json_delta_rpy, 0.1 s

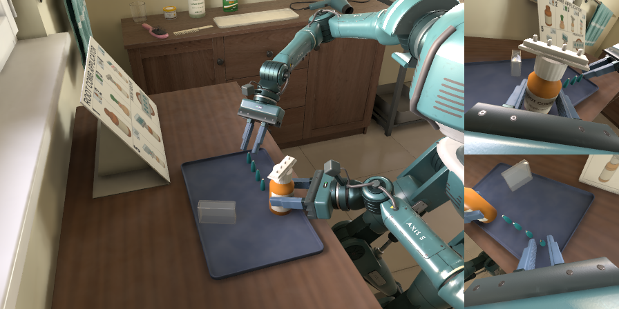R 473 -176 46, 42 53 -74, 79 -61 0, 23. L 438 14 51, 84 -48 -26, -50 -87 0, 52. Base. Camera 608 638 637, -9 -80 -59, -99 14 -4

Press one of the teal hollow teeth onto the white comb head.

{"right": {"position": {"x": 1.0, "y": 1.1, "z": -4.9}}, "left": {"grip": 0.43}}
